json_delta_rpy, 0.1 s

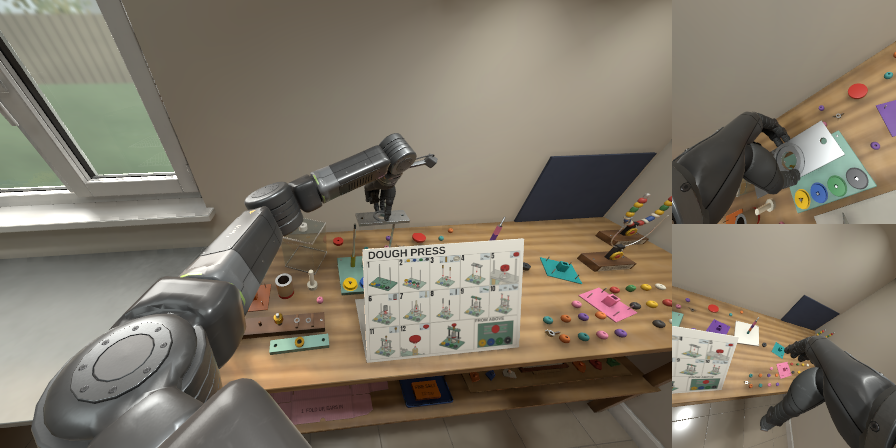R 587 -177 497, 0 0 -100, 96 26 0, 96, tips 15 -12 123, 21 106 124, 4 106 125, -13 107 122, -28 104 102. L 609 324 251, -11 -14 -98, -65 -74 17, 43, tips 16 -16 125, 23 -74 125, 7 -75 125, -10 -43 56, -22 -42 51. Base. Head 40 36. Camera 65 57 643, 61 52 -60, 64 -77 -1

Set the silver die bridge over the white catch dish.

{"right": {"position": {"x": 0.0, "y": 0.5, "z": 0.1}}, "left": {"position": {"x": -0.7, "y": 3.4, "z": -4.0}, "rotation": {"roll": 0.2, "pitch": 0.1, "yaw": -0.4}, "grip": 0.30}}
